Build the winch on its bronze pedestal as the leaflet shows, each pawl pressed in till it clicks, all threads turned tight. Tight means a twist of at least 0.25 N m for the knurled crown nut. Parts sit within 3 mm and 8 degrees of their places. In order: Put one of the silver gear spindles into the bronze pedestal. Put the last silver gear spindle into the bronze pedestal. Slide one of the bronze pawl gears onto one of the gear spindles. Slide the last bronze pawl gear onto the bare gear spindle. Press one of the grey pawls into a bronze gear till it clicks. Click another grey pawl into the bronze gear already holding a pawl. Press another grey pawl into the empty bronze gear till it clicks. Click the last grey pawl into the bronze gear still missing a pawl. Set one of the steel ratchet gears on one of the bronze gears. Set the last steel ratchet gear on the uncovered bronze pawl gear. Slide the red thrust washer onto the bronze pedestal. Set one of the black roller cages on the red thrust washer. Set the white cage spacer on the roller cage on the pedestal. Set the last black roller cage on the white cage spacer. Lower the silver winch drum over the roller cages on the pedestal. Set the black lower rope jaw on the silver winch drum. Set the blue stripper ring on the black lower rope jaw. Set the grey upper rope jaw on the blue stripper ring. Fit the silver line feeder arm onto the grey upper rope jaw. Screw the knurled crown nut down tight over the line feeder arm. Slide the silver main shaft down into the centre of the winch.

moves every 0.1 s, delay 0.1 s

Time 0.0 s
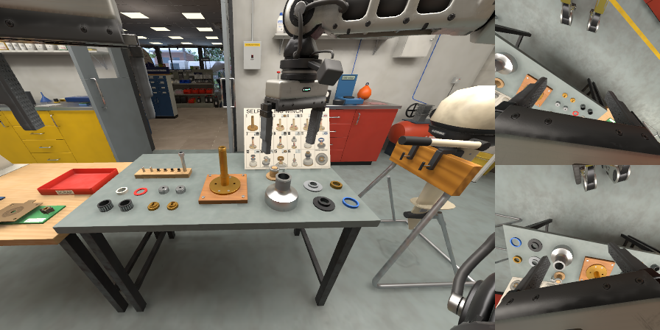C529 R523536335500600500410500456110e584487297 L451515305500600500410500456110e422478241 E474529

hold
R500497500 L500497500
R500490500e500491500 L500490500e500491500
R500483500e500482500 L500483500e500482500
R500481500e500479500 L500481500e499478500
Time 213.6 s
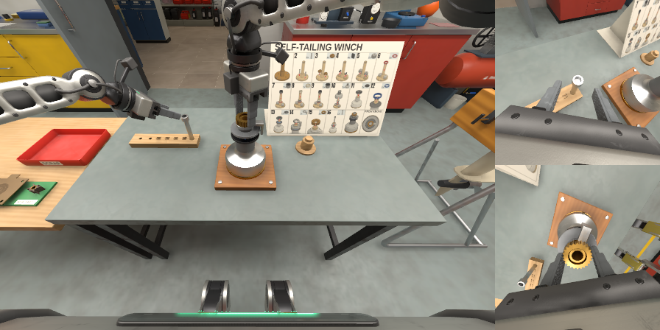C550 R498568346500600500546500411049e552496300 L438579372548567557576500435058e383531275 E500550

R500500500500553499500
R500500500500542500500
R500500500500520500500
hold
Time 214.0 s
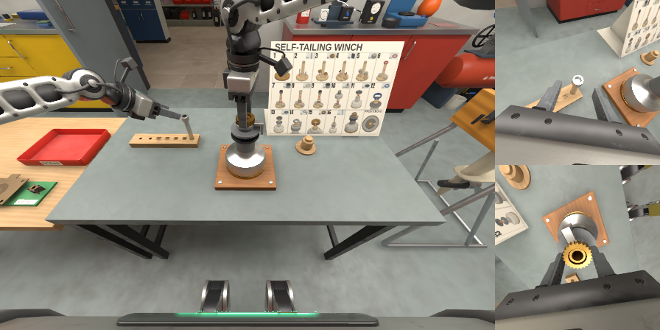C550 R498568346500600500474500403049e549493298 L438579372548567557576500435058e383531275 E500550

hold
R500500500500500500513
hold
hold
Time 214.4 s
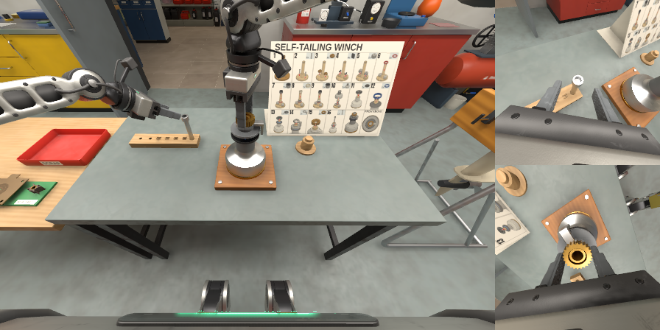C550 R498568346501600500470500405062e548493298 L438579372548567557576500435058e383531275 E500550

hold
R500500500500496500500
R500500500500477500500
R500500500500457500500
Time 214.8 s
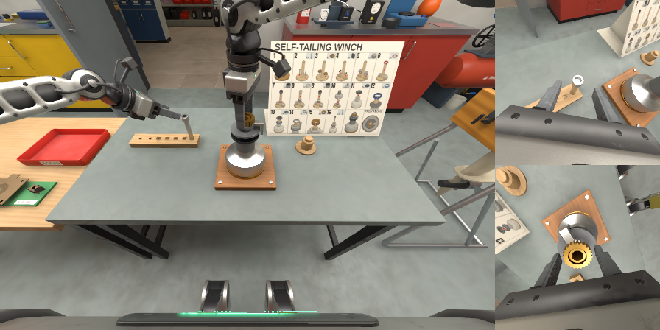C550 R498568346501600500473500404062e548493298 L438579372548567557576500435058e383531275 E500550

R500500500500448500500
R500500500500446500500
R500500500500445500500
R500501500500445500500
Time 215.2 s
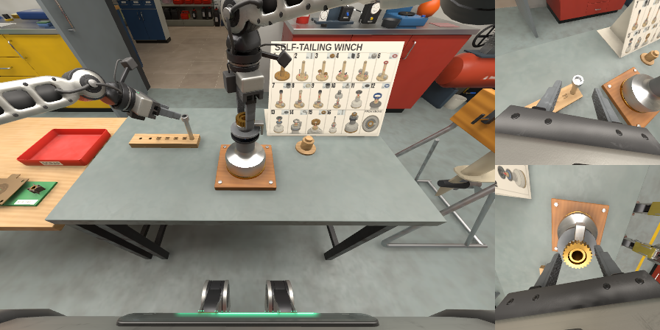C550 R498567346500600500552500415062e553498301 L438579372548567557576500435058e383531275 E500550

R500500500500446500500
R500500500500446500500e503506503
R500500500500445500500
R500500500500445500500
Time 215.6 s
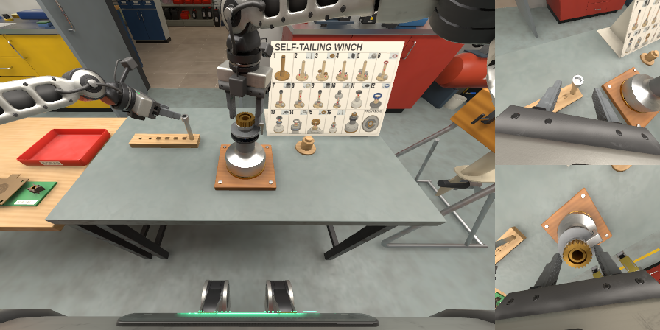C550 R498568346500600500596500470062e554500302 L438579372548567557576500435058e383531275 E500550

R500500500500446500500
R500500500500446500500
R500500500500446500500
R500500500500449500500
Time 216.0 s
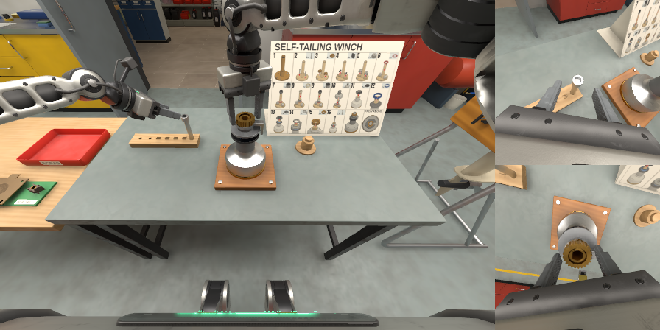C550 R498567346500600500581500559062e557505304 L438579372548567557576500435058e383531275 E500550

R500500500500468500500
R500500500500489500500
hold
hold
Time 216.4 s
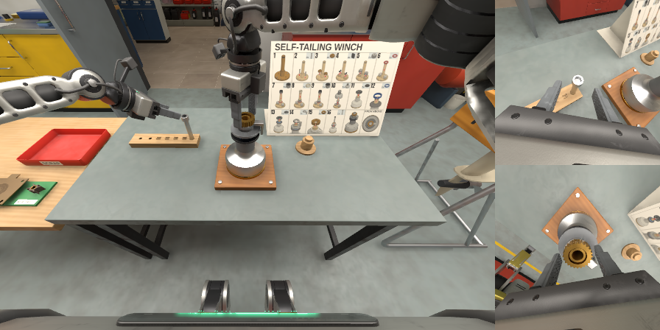C550 R498567346500600500552500585062e557506304 L438579372548567557576500435058e383531275 E500550

R500500500500500500460 L506505506500500500488
R500500500500504500460 L511510511
R500501500500522500460e498494498 L512513513
R500501500500542500490 L510513511
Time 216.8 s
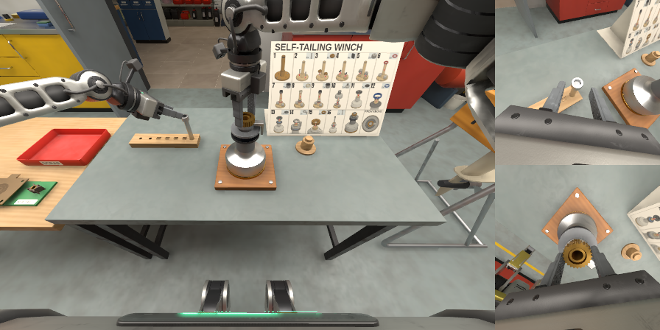C550 R498567346500600500554500584050e557506304 L440581374548567557576500435046e385532278 E500550

R500501500500551500490 L508511509
R500501500500553500490 L506508507
R500501500500553500500 L504504505
R500500500500552500500 L502503503
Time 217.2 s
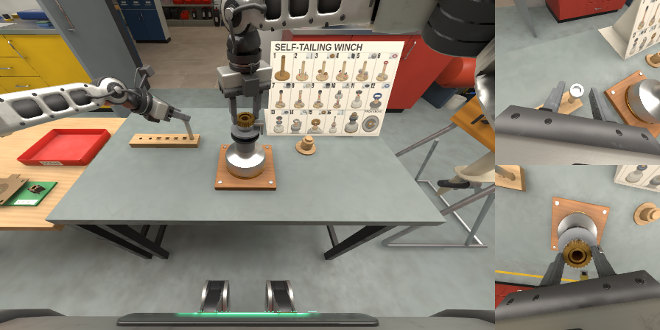C550 R498568346500600501596500529050e556503303 L444586379548567557576500435046e389534283 E500550

R500500500500552500500e495491496
R500500500500553500500 L500500500
R500500500500553500500
R500500500500552500500
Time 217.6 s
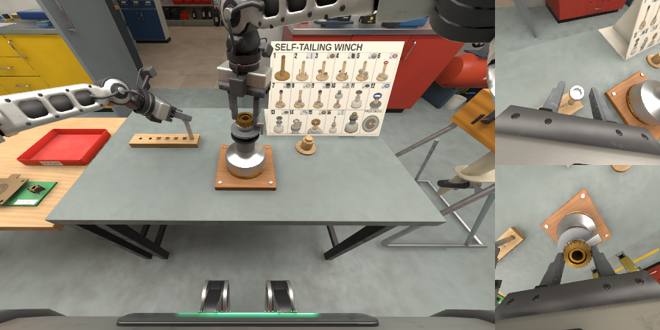C550 R498568346500600500588500452050e554499302 L444587379548567557576500435046e390535283 E500550

R500500500500552500500
R500500500500552500500
R500500500500545500500e493491495
R501500500500537499500
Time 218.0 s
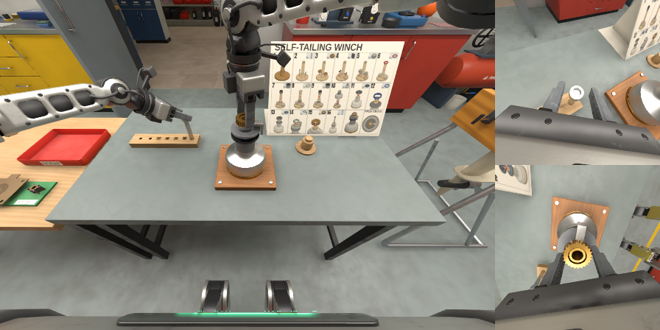C550 R498568346500600500529500404050e552496300 L444586379548567557576500435046e389535283 E500550

R501500500500528499490
R501500500500522500490
R500500500500517500490
R500500500500512500500
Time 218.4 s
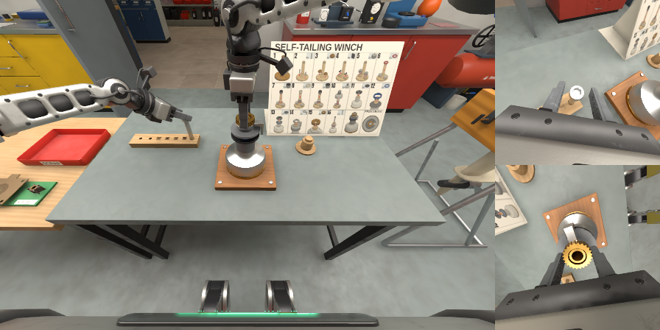C550 R498568346500600500484500401051e549494299 L444586379548567557576500435046e389535283 E500550

R500500500500507500500
hold
hold
R500500500500501500511 L500500500500499500460
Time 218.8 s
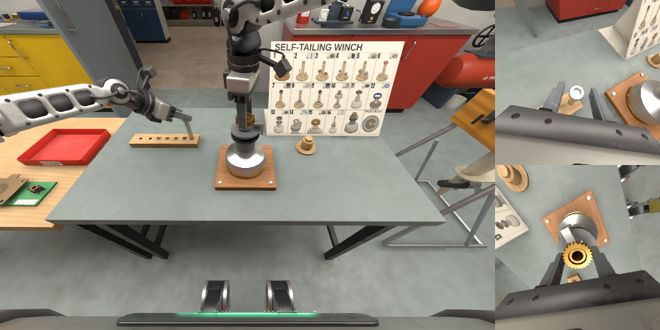C550 R498568346500600500476500403050e549494298 L444586379548567557576500435046e389535283 E500550

L500500500500499500460
R500500500500501500500 L500500500501500500461
hold
R500498500 L500498500
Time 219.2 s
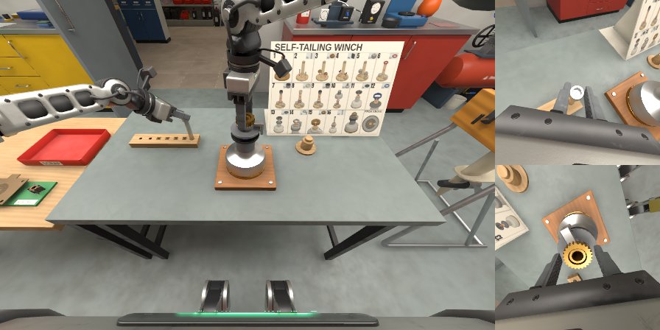C550 R498568346500600500475500403061e549494298 L444587379548567557577500436026e389535283 E500550

R501489500 L500489500
R504480499 L500476500500500500500
R513476496 L502460499
R523478494 L506451497
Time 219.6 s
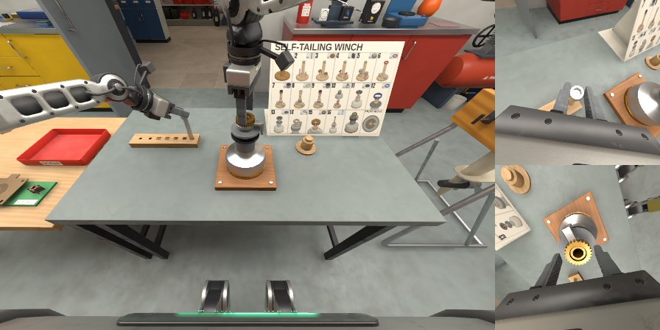C550 R499563346500600500475500403061e550491297 L444582379548567557577500436026e389533283 E500550

R536484492 L512448495e500475499
R545490490 L517449493
R550493490 L520451490
R550494490 L522453489
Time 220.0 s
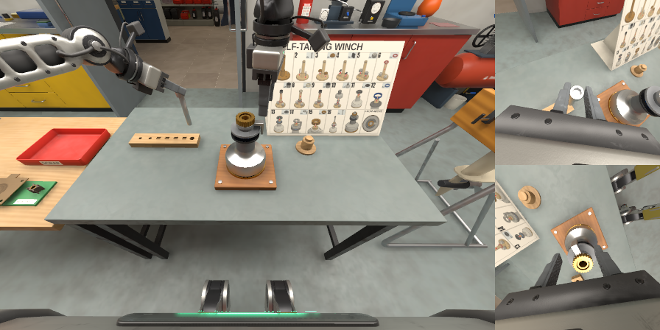C550 R513556342500600500475500403061e563485292 L449560377548567557577500436026e389522282 E500550

R549495489 L526457487
R550495489e544500483 L530460483
R550494489e547509484 L534466479
R548494490e546514483 L538472477
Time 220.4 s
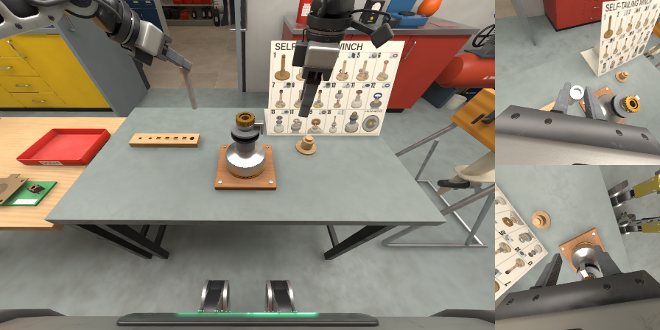C550 R535554338500600500475500403061e582483285 L460541371548567557577500436026e391514282 E500550

R543495491e540517484 L540479475
R536496492e531514486 L541483473
R524498495e518508489 L542486472
R513499497500500500500 L543488473
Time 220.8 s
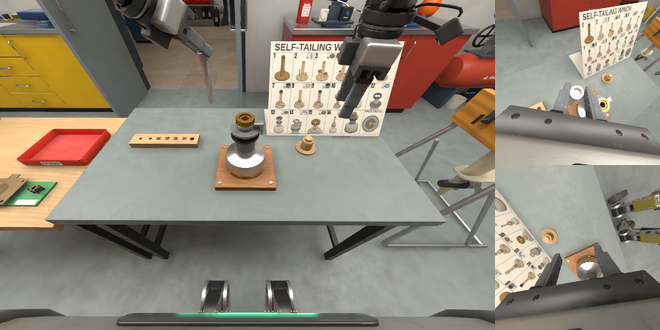C550 R554551334500600500475500403061e600490278 L477532360547567557577500436026e395506284 E500550

R506499499 L541493475499501500500
R502499500 L538497478
L527504484e515489505
L515509491
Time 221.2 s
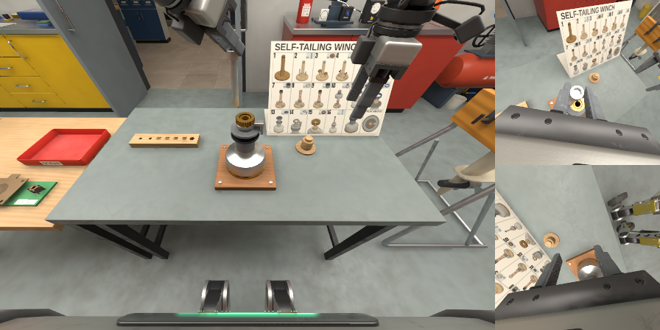C550 R558551333500600500475500403061e602490276 L495528349548567556576500435026e404499288 E500550

L505510496
L501508499
L500505500
L500503500
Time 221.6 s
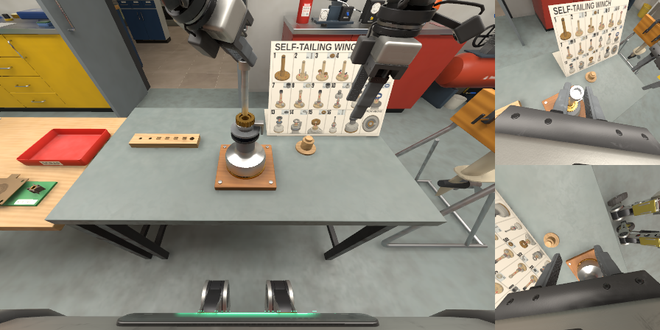C550 R558551333500600500475500403061e602490276 L499532347548567557576500435026e406498289 E500550

hold
hold
hold
L499503499
L499507499
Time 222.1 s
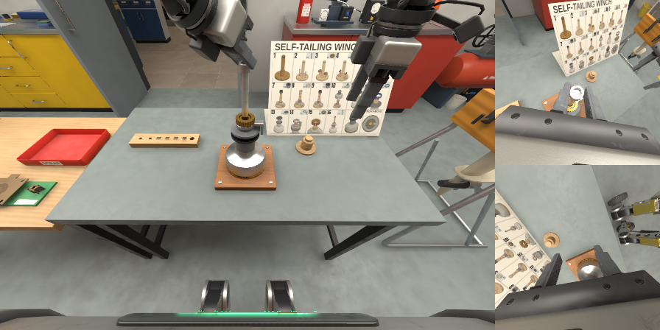C550 R558551333500600500475500403061e602490276 L499533347548567556576500435026e406498289 E500550

L499513499
L500518500
L500528500499500500500
L500536500
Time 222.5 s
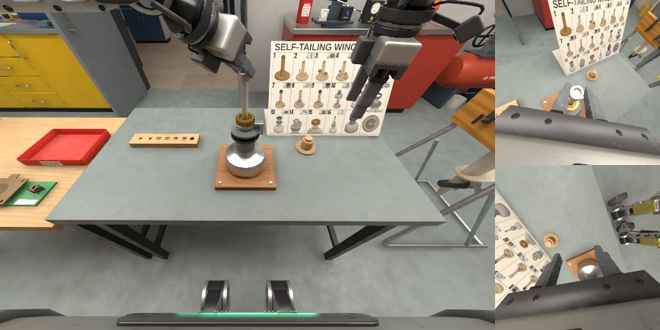C550 R558551333500600500475500403061e602490276 L499539347548567556576500435026e405501290 E500550

L499541499e501515507
L499540499e502515507
L500531499e501514506
L500522499e501511504
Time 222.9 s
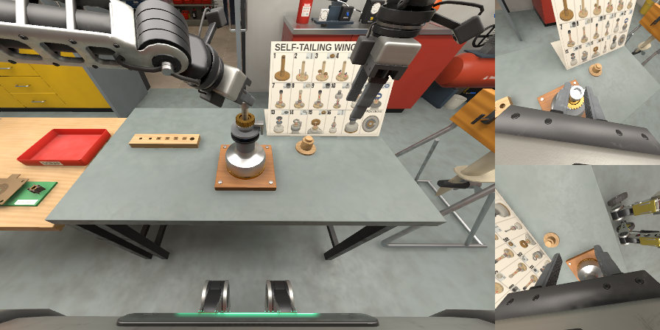C550 R558551333500600500475500403061e602490276 L499556347548567556576499435026e405508293 E500550

L500513500
L500506500
L500502500
hold
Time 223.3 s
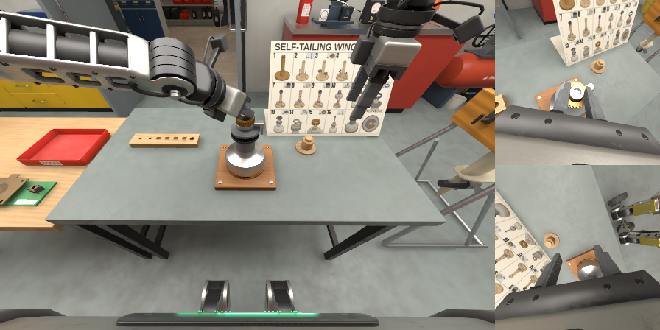C550 R558551333500600500475500403061e602490276 L499562347548567556576499435026e405511294 E500550

hold
L500502500500499500518
hold
hold
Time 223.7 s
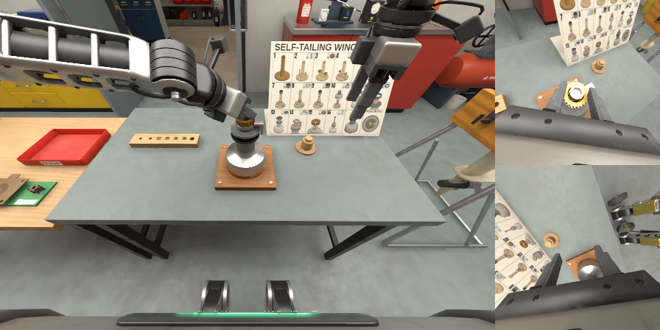C550 R558551333500600500475500403061e602490276 L499563347548567557577500436044e406511294 E500550

hold
L497497496
L491494490
L483490483
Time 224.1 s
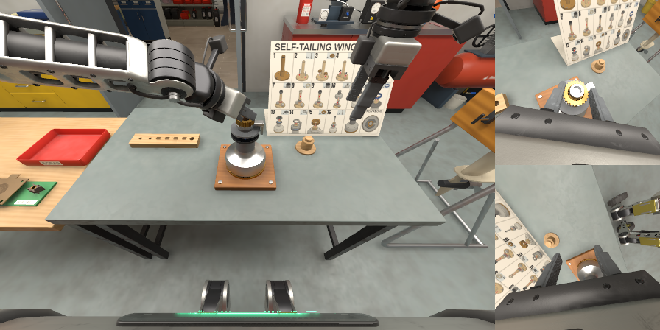C550 R558551333500600500475500403061e602490276 L498562346548567557577500436044e405511294 E500550

L475485476
L467483476500501500500
L461485481500503500500e464498462
L457486487500504500500e463502457
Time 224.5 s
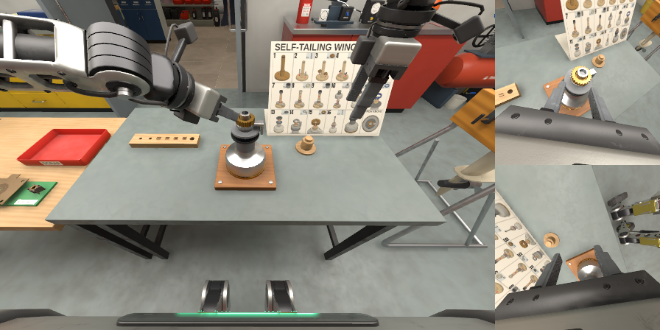C550 R558551333500600500475500403061e602490276 L486556336548567556576500435044e394510284 E500550

L456487492500504500500
L459489495500504500500
L465491497500504500500
L475493498
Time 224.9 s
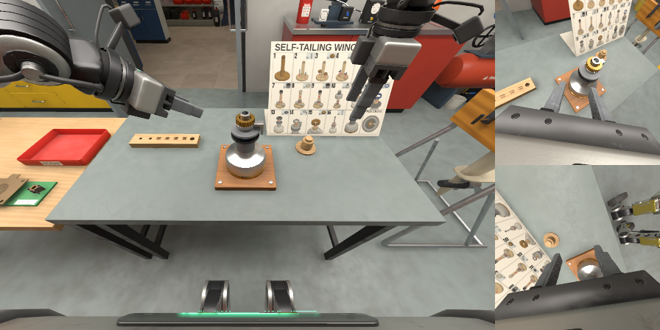C550 R558551333500600500475500403061e602490276 L468551333552567554572500431044e380513266 E500550

L485496498500501501500
L493498499500501501500
L497499500
hold
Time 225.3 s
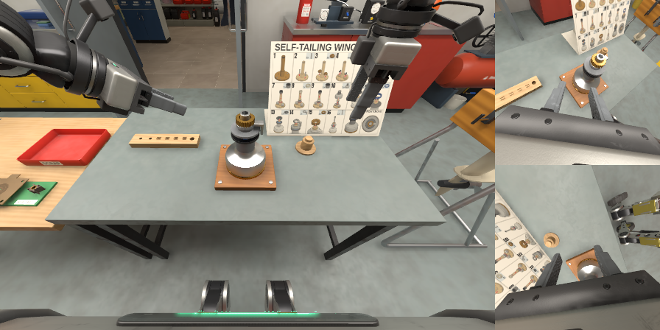C550 R558551333500600500475500403061e602490276 L462549332553567552571500429044e376517259 E500550

hold
hold
hold
hold
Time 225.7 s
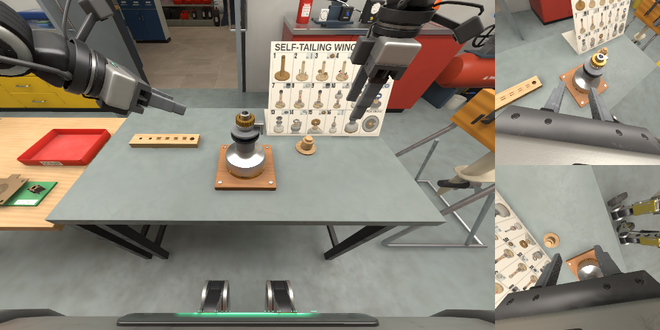C550 R558551333500600500475500403061e602490276 L462549332552567553571500429044e376517259 E500550

hold
hold
hold
hold
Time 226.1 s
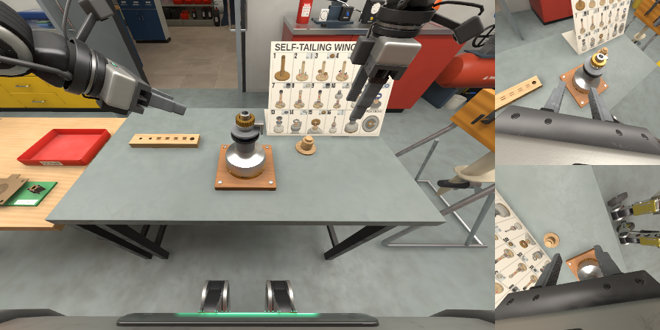C550 R558551333500600500475500403061e602490276 L462549332552567553571500429044e376517259 E500550

done
